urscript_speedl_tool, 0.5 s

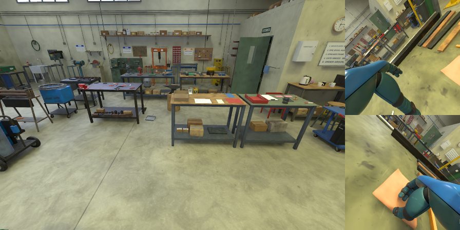R 1336 964 -384, 0 100 0, 21 0 98, 29, tips 15 25 124, 21 69 125, 4 69 125. L 1128 714 -313, 0 100 0, -18 0 -98, 96, tips 15 12 123, 21 -106 124, 4 -106 125. Base. Camera 988, 0 43 90, 100 0 0

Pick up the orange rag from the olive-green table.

speedl(in_tool([0.001, 0.000, 0.010, 0.00, 0.00, 0.00]), a=5) # right
rq_move(176) # right
set_thumb([0.000, 0.000, 0.000]) # right
set_index([0.000, 0.000, 0.000]) # right
set_middle([0.000, 0.000, 0.000]) # right
speedl(in_tool([0.000, 0.000, 0.000, 0.00, 0.00, 0.00]), a=5) # left
rq_move(0) # left
set_thumb([0.000, 0.000, 0.000]) # left
set_index([0.000, 0.000, 0.000]) # left
set_middle([0.000, 0.000, 0.000]) # left
set_base([0.000, 0.000, 0.000])
